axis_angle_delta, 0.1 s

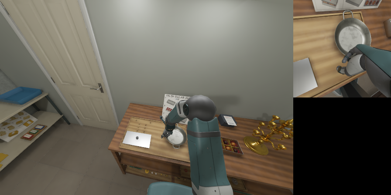R 476 152 112, -32 51 -80, 43 -67 -60, 0, tips 16 44 123, 17 67 107, 6 40 64. Base. Camera 24 191 890, 76 16 -63, 21 -98 0

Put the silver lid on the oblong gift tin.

position: -0.3 7.1 0.0; rotation: 0.00 0.00 1.00 2.0; thumb: 0.0 0.0 0.0; index: 0.0 0.0 0.0; middle: 0.0 0.0 0.1
base: 0.0 0.0 0.0
